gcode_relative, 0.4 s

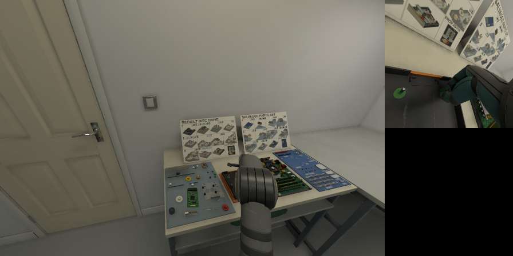R 538 -259 22, 1 -1 -100, 78 -62 1, 3, tips 13 27 104, 14 48 105, 5 37 55. Base. Camera 30 141 629, 87 -16 -46, -18 -98 0

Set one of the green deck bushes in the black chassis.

G91 G1 X-0.3 Y0.5 Z7.4 A0.0 B0.0 C0.0 S6.1
M100 (thumb) -0.6 -8.6 1.5
M100 (index) -1.0 7.0 1.4
